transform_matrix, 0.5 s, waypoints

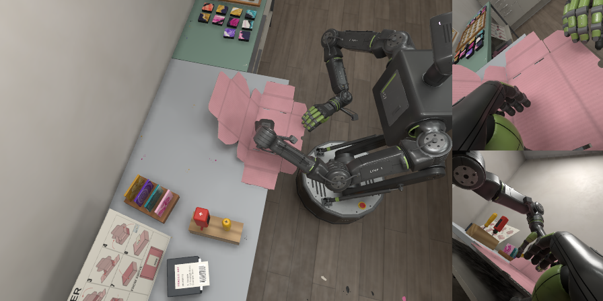R 360 0 869, 69 52 -50, 40 30 87, 59, tips 15 10 124, 21 84 125, 4 84 125, -13 84 121, -27 87 109. L 556 61 902, -1 0 -100, 16 99 0, 69, tips 15 -5 125, 21 -88 126, 4 -88 125, -12 -89 121, -27 -88 109. Base. Camera 717 649 2025, 1 -43 -90, -100 1 -1
right matrix: -0.601 0.401 0.691 0.360 0.799 0.300 0.521 0.000 0.002 0.866 -0.500 0.869; gripper: 0.059; thumb: 0.015 0.010 0.124; index: 0.021 0.084 0.125; middle: 0.004 0.084 0.125; ring: -0.013 0.084 0.121; little: -0.027 0.087 0.109
left matrix: -0.987 0.163 -0.008 0.556 0.163 0.987 -0.001 0.061 0.008 -0.002 -1.000 0.902; gripper: 0.069; thumb: 0.015 -0.005 0.125; index: 0.021 -0.088 0.126; middle: 0.004 -0.088 0.125; ring: -0.012 -0.089 0.121; little: -0.027 -0.088 0.109
base: 0.000 0.000 0.000

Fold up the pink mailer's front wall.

right matrix: -0.601 0.401 0.692 0.362 0.799 0.299 0.521 -0.002 0.002 0.866 -0.500 0.870; gripper: 0.060
left matrix: -0.985 0.172 -0.008 0.556 0.172 0.985 0.000 0.059 0.008 -0.002 -1.000 0.879; index: 0.021 -0.089 0.126
